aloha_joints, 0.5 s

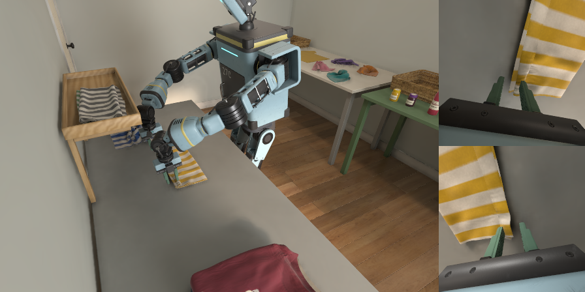R joints 81 0 -104 45 93 -73 -45, 515 -37 833, -11 0 -99, 99 1 -11, 32. L joints 85 30 -107 64 95 -69 -56, 516 258 836, -12 -1 -99, -99 0 12, 32. Torso joints 515. Base. Camera 715 1145 1611, -36 -75 -56, -90 44 0
[1.480, 0.525, -1.872, 1.111, 1.650, -1.205, -0.984, 0.29, 1.420, 0.005, -1.823, 0.784, 1.622, -1.272, -0.788, 0.29, 0.515, 0.000, 0.000, 0.000]

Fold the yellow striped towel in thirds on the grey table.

[1.540, 0.594, -1.872, 1.246, 1.596, -1.189, -0.907, 0.39, 1.504, 0.063, -1.862, 0.956, 1.617, -1.241, -0.675, 0.39, 0.515, 0.000, 0.000, 0.000]
